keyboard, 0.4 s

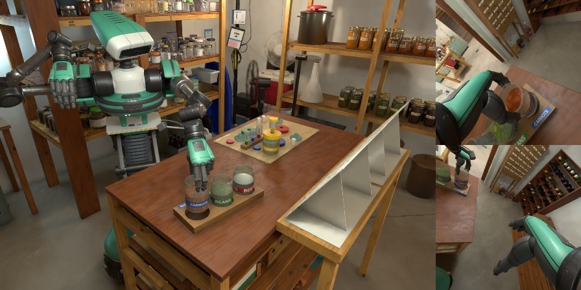R -526 327 1011, 0 100 0, 32 0 -95, 96, tips 15 -12 123, 21 106 124, 4 106 125, -13 107 122, -28 104 102. L -68 529 793, -1 100 0, -35 0 94, 70, tips 16 -5 124, 24 -89 125, 6 -90 125, -10 -43 56, -22 -42 51. Base. Camera 686, 0 45 89, 100 0 0

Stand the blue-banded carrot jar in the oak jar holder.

L> a1 f6 s1 x15
